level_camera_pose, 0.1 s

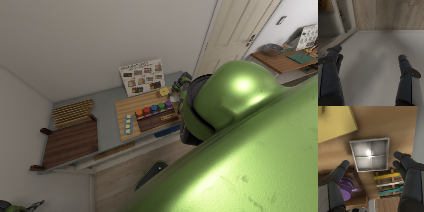R 159 815 682, 0 100 0, 98 0 21, 102, tips 0 -60 146, 12 59 147, -12 59 147. L -639 786 -179, -14 99 2, 25 6 -97, 126, tips 0 75 145, 12 -74 147, -12 -74 147. Base. Head -45 55. Camera 871, 0 82 57, 100 0 0
R540704420500600500598500521102t500500500i500500500m500500500 L340697205486599502525506403126t500500500i500500500m500500500 B500500500 E500500

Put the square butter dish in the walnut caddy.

R540708420500600500598500521103t500499500
